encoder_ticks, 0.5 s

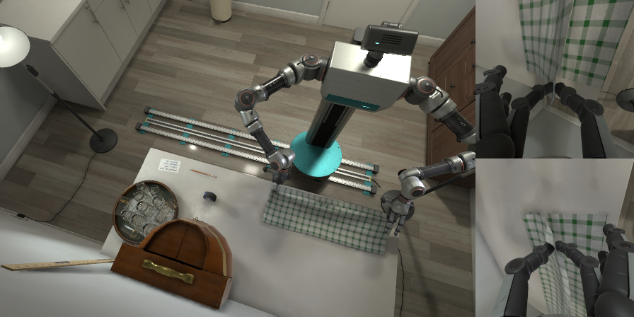R joints 89 46 -110 98 -122 55 67, 623 -252 883, 49 0 -87, -87 0 -49, 0, tips 0 -9 145, 23 77 145, 0 7 148, -23 78 145. L joints 77 62 -106 119 40 -58 75, 603 340 890, 49 0 -87, -87 0 -49, 0, tips 0 8 146, 23 -77 145, 0 -6 148, -23 -78 145. Torso joints 725. Base. Camera 1069 -283 2272, -37 -15 -92, -31 95 -3
3066,2568,800,3168,661,2679,2807,0,0,-9,145,23,77,145,0,7,148,-23,78,145,2921,2758,844,3405,2502,1383,2899,0,0,8,146,23,-77,145,0,-6,148,-23,-78,145,725,0,0,2048

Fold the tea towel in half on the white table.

2985,2588,799,3254,463,2681,2959,0,0,19,129,23,77,145,0,-34,118,-23,77,145,2788,2786,830,3419,2266,1432,3020,0,0,-20,128,23,-78,145,0,34,117,-23,-78,145,725,0,0,2048
